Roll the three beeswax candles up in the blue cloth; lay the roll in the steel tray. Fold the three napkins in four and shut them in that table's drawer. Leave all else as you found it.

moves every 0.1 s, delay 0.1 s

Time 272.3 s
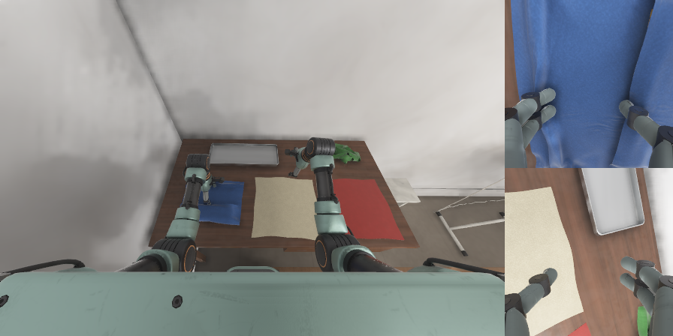C554 R549657368484591537522466592079t500451646i512547647m488547647e563624269 L451684342500600495500495400084t500549645i512448646m488447646e454625266 E500555

L501503495t500490500i500507500m500507500
L501503496t500482499i500514500m500515500
L501503496500500501500t500480498i500517500m500517500
hold
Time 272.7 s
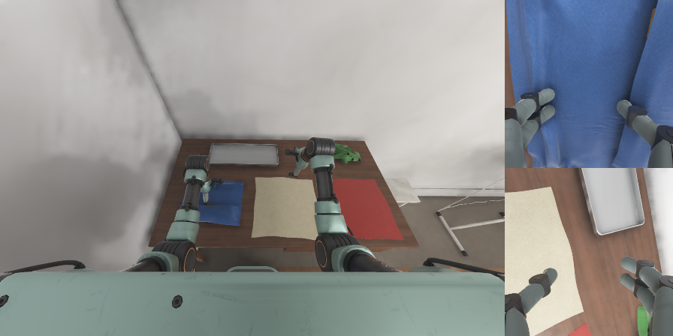C554 R549657368484591537522466592079t500451646i512547647m488547647e563624269 L451684341500600496500496400065t500537645i512455646m488455646e454625264 E500555

Lt500513501i500496500m500496500
Li500491500m500492500
L502503498i500489500m500490500
Li500492500m500493500
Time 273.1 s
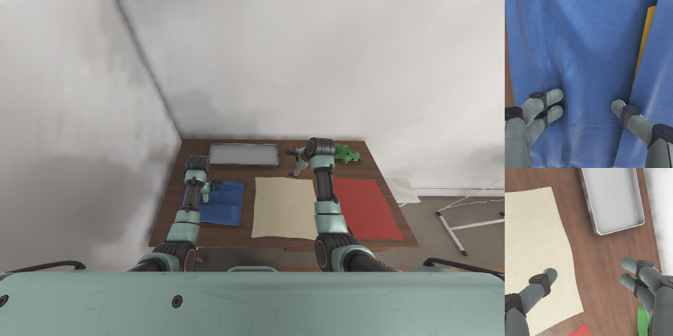C554 R549657368484591537522466592079t500451646i512547647m488547647e563624269 L451684341500600496500496400070t500543645i512457646m488456646e454626264 E500555

Lt500503500i500494500m500495500
Lt500503500
Li500497501
Lt500503500i500498501m500499501
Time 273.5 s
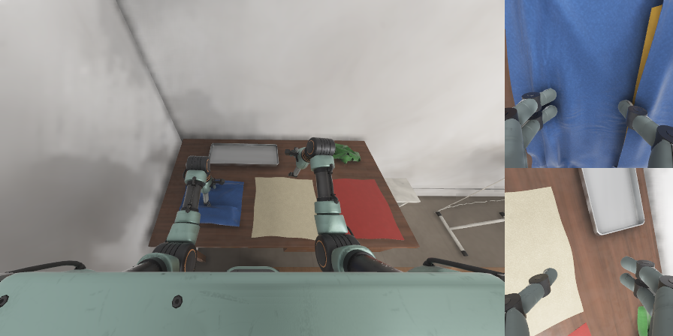C554 R549657368484591537522466592079t500451646i512547647m488547647e563624269 L451684341500600496500496400078t500546645i512451646m488452646e454626264 E500555

Li500499501
hold
Li500500501m500501500
L501500499500500500500
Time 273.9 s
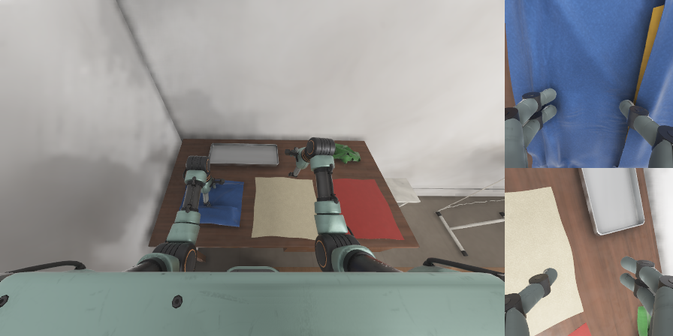C554 R549657368484591537522466592079t500451646i512547647m488547647e563624269 L451684341500600497500497400079t500548645i512452647m488451647e454626264 E500555

L501499500499500500500i500501500m500502500
L501498500m500502500
L501496501i500502499m500502500
L502494501t500499500
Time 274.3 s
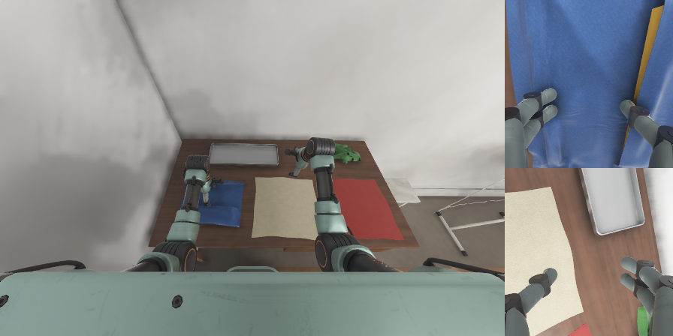C554 R549657368484591537522466592079t500451646i512547647m488547647e563624269 L451683341500600496500496400079t500549645i512453647m488453647e454625264 E500555

L502494501i500501500
L502494500500497500500t500509500i500490500m500491500
L501495499500491500500t500516500i500483500m500484500
L501495498501486500500i500485500
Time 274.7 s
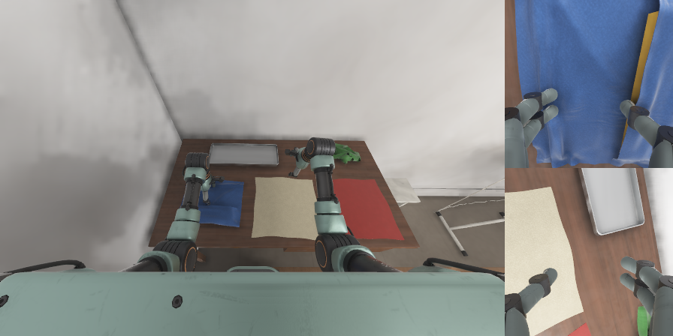C554 R549657368484591537522466592079t500451646i512547647m488547647e563624269 L452680342500600496506496400093t500556646i512445647m488446647e454625265 E500555

L501495497501485501500
L502495495501486501500
L502495494501487501500
L502495494501488500500
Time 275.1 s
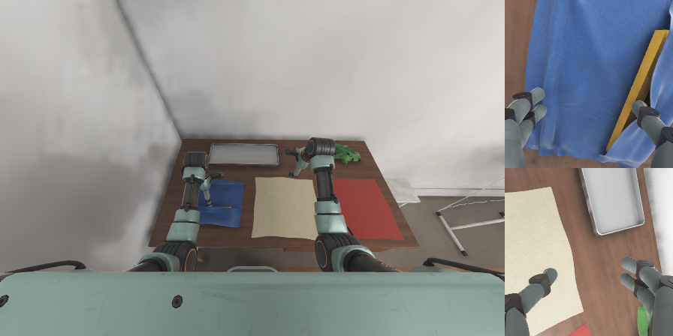C554 R549657368484592537522466592079t500451646i512547647m488547647e563624269 L452678341500600497525497403109t500564645i512437647m488438647e455626263 E500555

L502495494501488500500
L502496494501489500500
L502497493500489501500
L502498493500490501500
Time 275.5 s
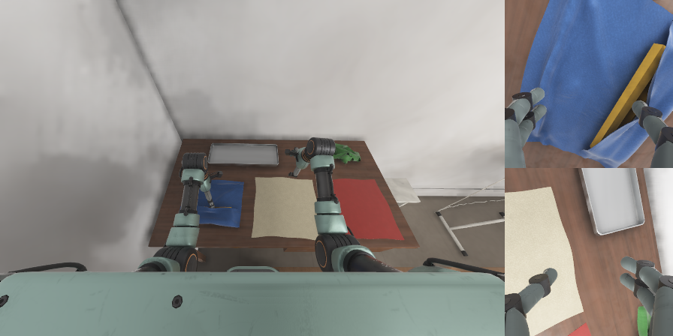C554 R549657368484592537522466592079t500451646i512547647m488547647e563624269 L452675338500600498544498410109t500564645i512437647m488438647e456627260 E500555

L502499494501491500500
L502500494501490500500t500508500i500493500m500492500
L502501494500487500500t500511500i500489500m500489500
L502501494500485500500m500490500
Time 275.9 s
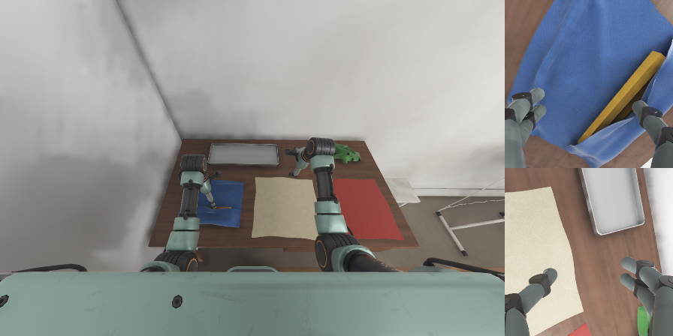C554 R549657368484592537522466592079t500451646i512547647m488547647e563624269 L452675336500600499556499417118t500568646i512433647m488433647e456627258 E500555

L502501494500485501500
L502502494500486501500m500499500
L502502494500485500500
L502502494500486500500
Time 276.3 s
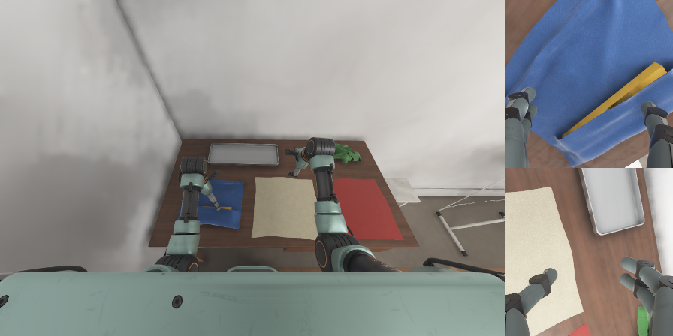C554 R549657368484591537522466592079t500451646i512547647m488547647e563624269 L452675333500600499575499434126t500575645i512426647m488426647e456628255 E500555

L502503494500486500500
L502503494500486500500
L502503493500487501500
L502503493500487501500
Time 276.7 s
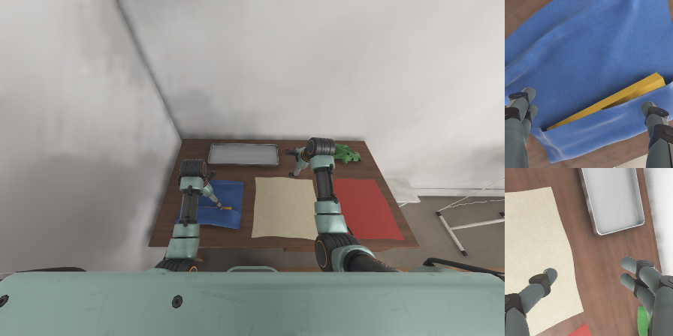C554 R549657368484592537522466592079t500451646i512547647m488547647e563624269 L452676331500600499587499451126t500575645i512426647m488426647e457628253 E500555

L502503494500487500500
L502503494500488500500
L502503494500489500500
L502503494500489500500
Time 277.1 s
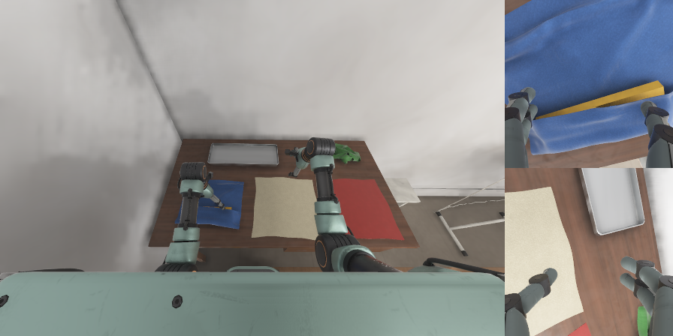C554 R549657368484591537522466592079t500451646i512547647m488547647e563624269 L452677329500600499594499467126t500575645i512426647m488426647e457628250 E500555

L502503494500489501500
L502503495500490501500
L502503495500491500500
L501502495500492500500
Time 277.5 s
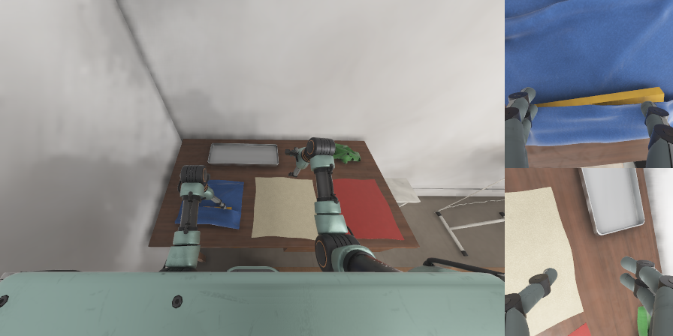C554 R549657368484591537522466592079t500451646i512547647m488547647e563624269 L452678327500600499599500484126t500575645i512426647m488426647e457629249 E500555

L501502496500493500500
L502502497500495500500
hold
hold
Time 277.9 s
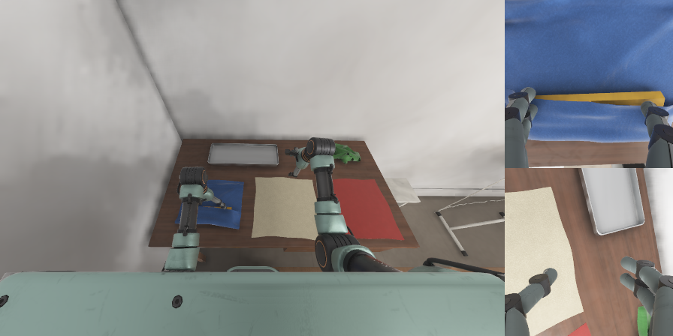C554 R549657368484592537522466592079t500451646i512547647m488547647e563624269 L452679326500600498600499492126t500575645i512426647m488426647e457629247 E500555

hold
L502500497
L502500494501500500500
L501501491
L501501490
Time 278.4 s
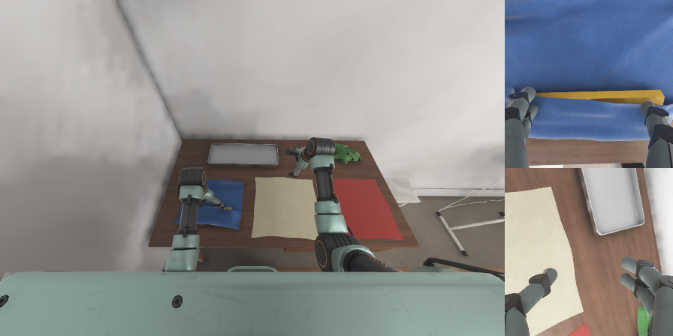C554 R549658368484592537522466592079t500451646i512547647m488547647e563624269 L452678324501600499600499492126t500575645i512426647m488426647e458629245 E500555

L501501490
L502501490501500500500
L502501491
L502500493
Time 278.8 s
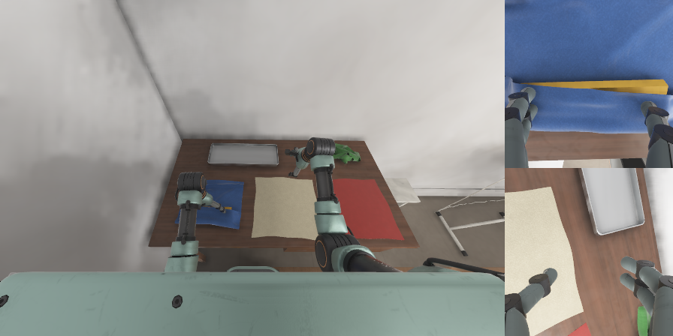C554 R549658368484592537522466592079t500451646i512547647m488547647e563624269 L452678320501600500600499492126t500575645i512426647m488426647e458629241 E500555

hold
L502501498
hold
hold
hold
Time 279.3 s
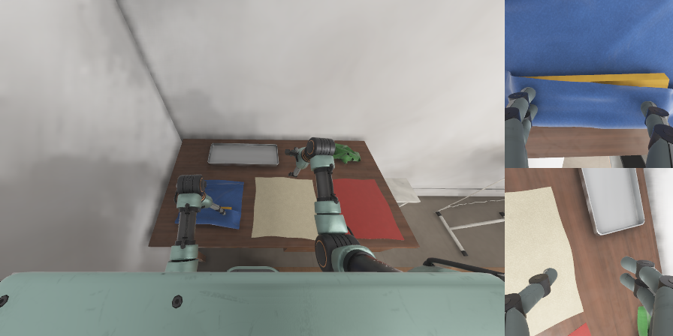C554 R549657368484591537522466592079t500451646i512547647m488547647e563624269 L452678319501600500600499492126t500575645i512426647m488426647e458629240 E500555

hold
L502502500
L502503500
L502503499
L502503499
hold
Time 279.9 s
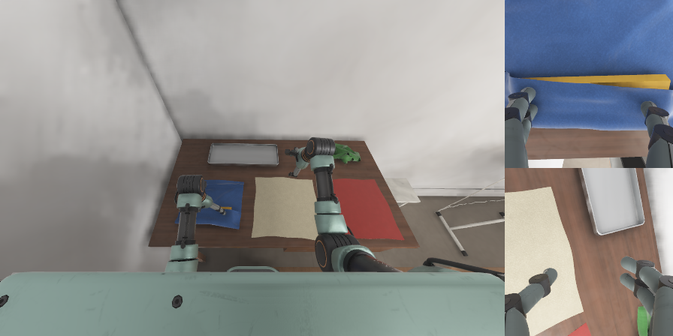C554 R549657368484591537522466592079t500451646i512547647m488547647e563624269 L452679319501600500600499492126t500575645i512426647m488426647e458629240 E500555

L502502501
L502502502
L501502503
L502501504
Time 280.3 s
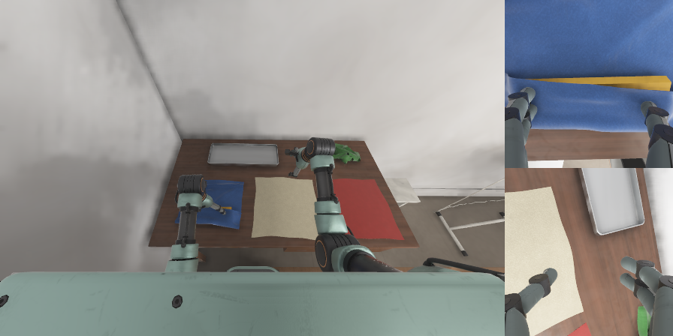C554 R549658368484591537522466592079t500451646i512547647m488547647e563624269 L452679320500600500600500492126t500575645i512426647m488426646e458629241 E500555

L502501504
L502502503
L502502503i500501500
L502501504
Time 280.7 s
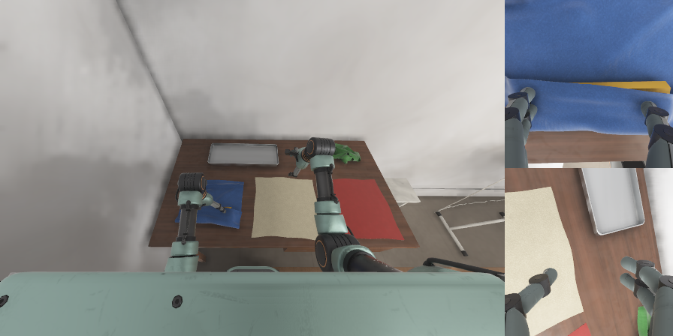C554 R549658368484591537522466592079t500451646i512547647m488547647e563624269 L452679322500600500600500492126t500575645i512425647m488426646e458629243 E500555

L502501504
L502501504
L502501504
L502501503
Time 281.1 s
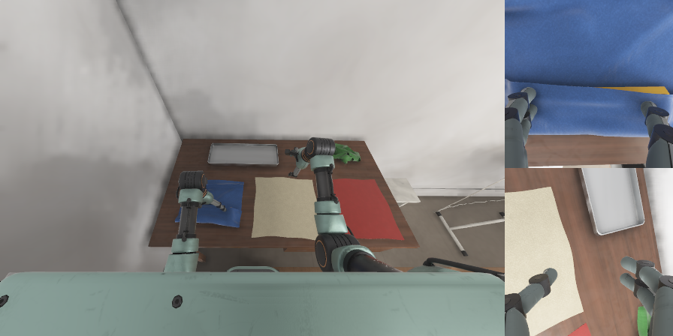C554 R549657368484591537522466592079t500451646i512547647m488547647e563624269 L452679324501600500600499492126t500575645i512427647m488426646e457629245 E500555

L502502503i500499500
L501502504
hold
hold
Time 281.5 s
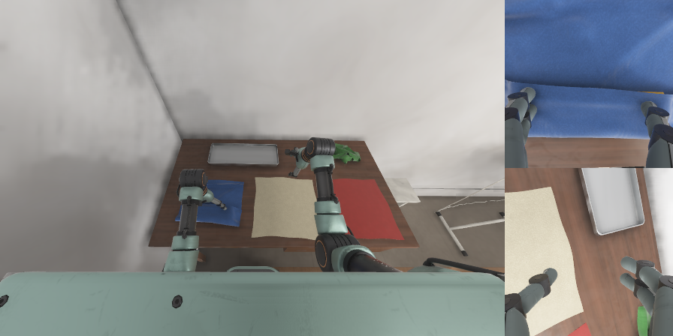C554 R549657368484591537522466592079t500451646i512547647m488547647e563624269 L452680326501600500600499492126t500575645i512425647m488426646e457629247 E500555

L502501499
hold
Lm500501500
L502502501
L502502503500500501500
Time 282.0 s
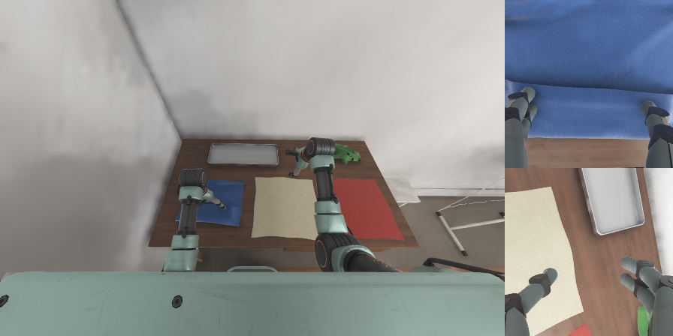C554 R549657368484591537522466592079t500451646i512547647m488547647e563624269 L452680326501600500600499492126t500575645i512425647m488426646e457629247 E500555

L502501504m500501501
L502502504m500501501
L502502504
L501502503t500499501
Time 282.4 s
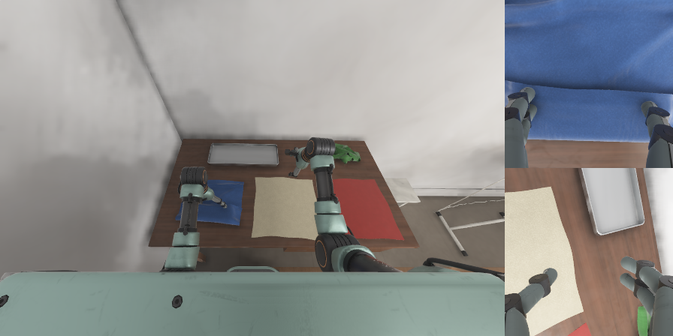C554 R549658368484591537522466592079t500451646i512547647m488547647e563624269 L452680328500600500600500492126t500576645i512425647m488425647e457629249 E500555

L501502503
L502502503m500502501
L502502504
L502502504
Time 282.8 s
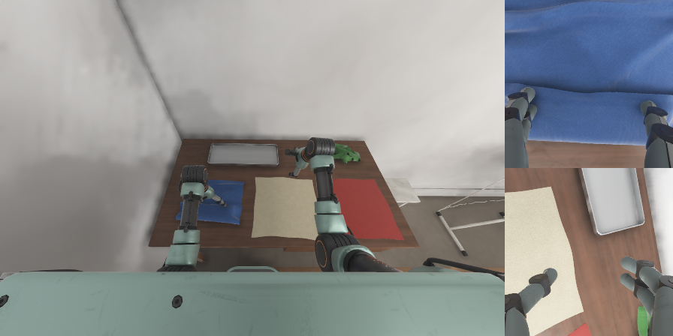C554 R549657368484591537522466592079t500451646i512547647m488547647e563624269 L452680329499600500600500492126t500575646i512425647m488425647e457628251 E500555

L502502504
L502502504
L502502504
L501502503
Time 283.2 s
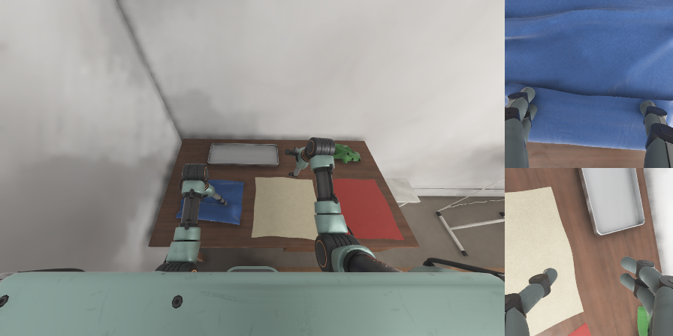C554 R549657368484591537522466592079t500451646i512547647m488547647e563624269 L452680331499600500600501492126t500575646i512425647m488425647e457628252 E500555

L501502503m500503501
L502503504
L502503504
L502503503
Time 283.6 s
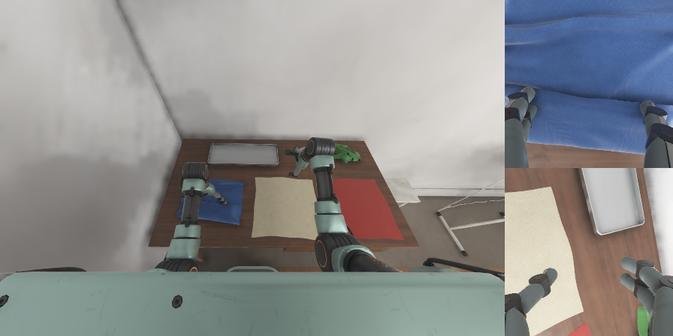C554 R549657368484591537522466592079t500451646i512547647m488547647e562624269 L452680333499600500600501492126t500575646i512425647m488425646e457628254 E500555

L502503503
L502503503m500504501
L502503503
L501503502
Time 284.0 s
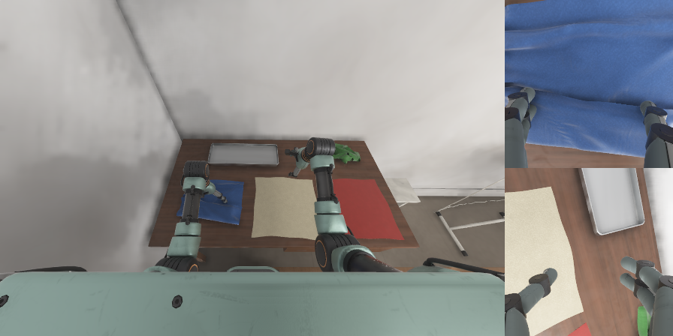C554 R549658368484591537522466592079t500451646i512547647m488547647e562624269 L452680335499600500600501492126t500575646i512425647m488426646e457628256 E500555

L501503502
L502503502
L502503502t500500499
L502503502
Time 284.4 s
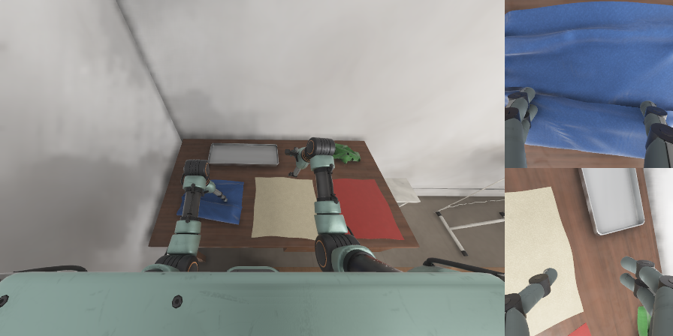C554 R549657368484591537522466592079t500451646i512547647m488547647e562624269 L452680336499600500600501492126t500575646i512425647m488426646e456627257 E500555

hold
L502503499
hold
hold
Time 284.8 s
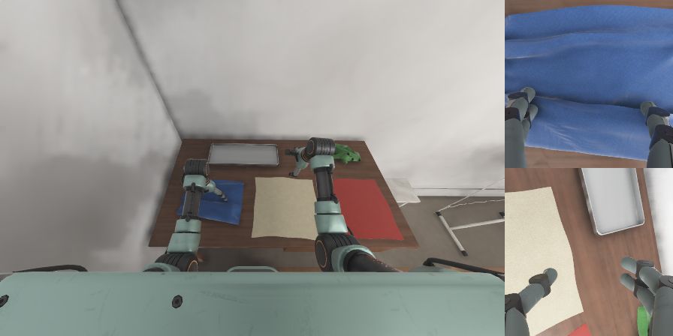C554 R549657368484591537522466592079t500451646i512547647m488547647e563624269 L452680337499600500600501492126t500575645i512425647m488426646e456627257 E500555

hold
L501499497500500500500m500502502
L501497496
L502496495500500499500
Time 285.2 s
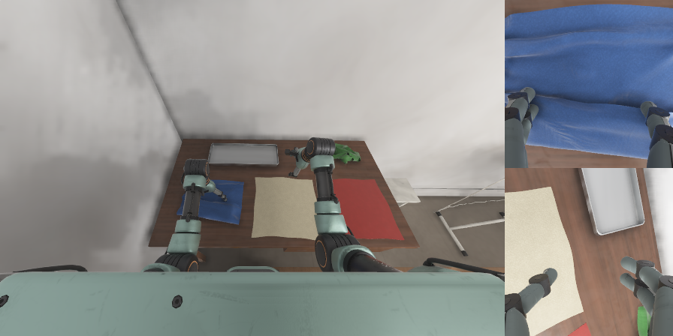C554 R549658368484592537522466592079t500451646i512547647m488547647e563624269 L452680336499600500600501492126t500575645i512425647m488428648e457627257 E500555

L502495495m500499499
L502495496
L502495497m500498499
hold
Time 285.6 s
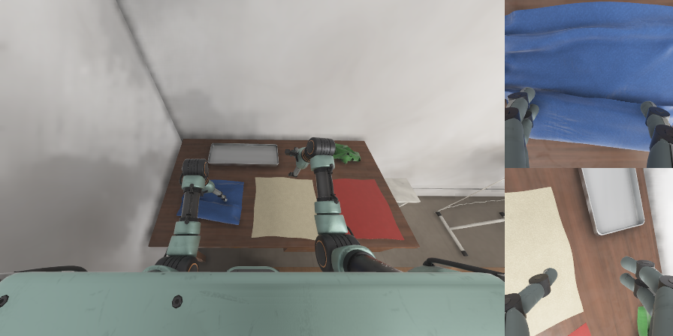C554 R549657368484591537522466592079t500451646i512547647m488547647e563624269 L452677334499600500600501492126t500575645i512425647m488427647e457628256 E500555

L502500498
hold
hold
hold
L500501500 B500499500
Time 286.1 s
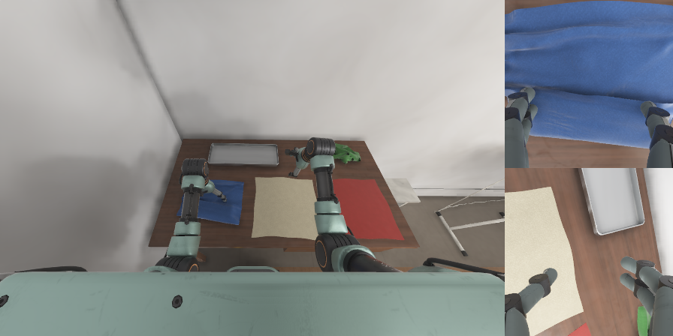C554 R549657368484592537522466592079t500451646i512547647m488547647e563624269 L452677334500600500600500492126t500575645i512425647m488426647e457628255 E500555

L497501500 B500496500
L494500499 B500493500
L493500499 B500490500
L492501499 B500488500
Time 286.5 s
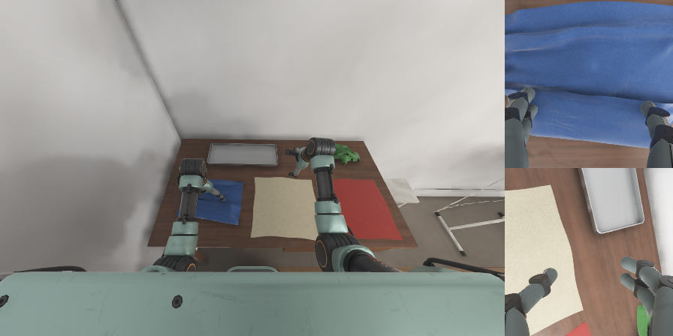C554 R550657368485592537521466592079t500451646i512547647m488547647e565624269 L450677334500600500600500492126t500575645i512425647m488426647e456628256 E500555

L490501499 B500486499
L489500499 B500486499
L488500499 B500486500
L487501499 B500486500
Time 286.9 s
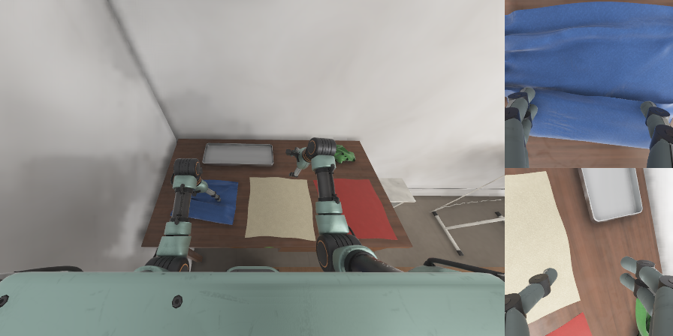C554 R549658368484591537522466592079t500451646i512547647m488547647e563624269 L443677334499600500600501492126t500575645i512425647m488426647e448628255 E500555

L485502498 B501487500
L486501498 B501489500
L489501499 B500490500
L493501499 B499491500
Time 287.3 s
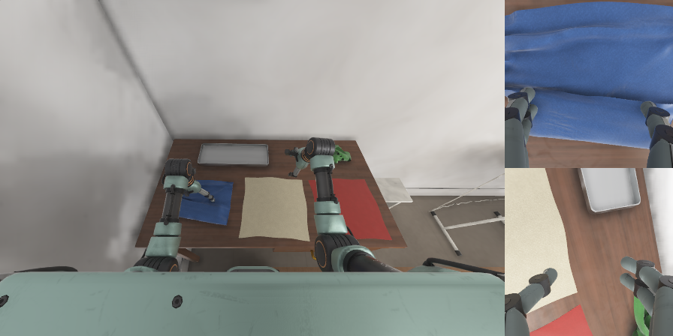C555 R549657368484592537521466592079t500451646i512547647m488547647e562624268 L437677334500600500600500492126t500575645i512425647m488426647e442628255 E500555

L497500499 B500494500
L500500499
hold
hold
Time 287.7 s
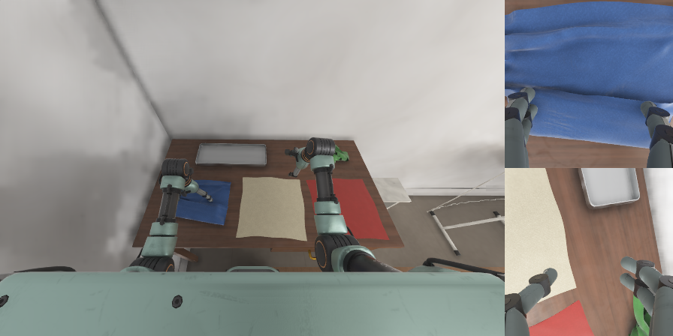C554 R548658368484591537522466592079t500451646i512547647m488547647e562624269 L435677334499600500600501492126t500575645i512425647m488426647e439628255 E500555

hold
hold
hold
hold
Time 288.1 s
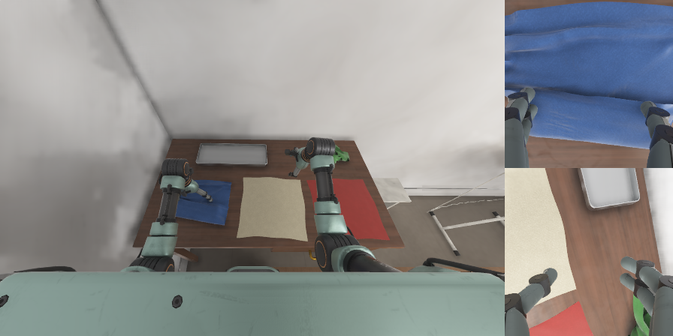C554 R549657368484591537522466592079t500451646i512547647m488547647e562624269 L436677334499600500600501492126t500575645i512425647m488426647e440628255 E500555

hold
hold
R501500499 L501497497500499502500
L502494494500497503500
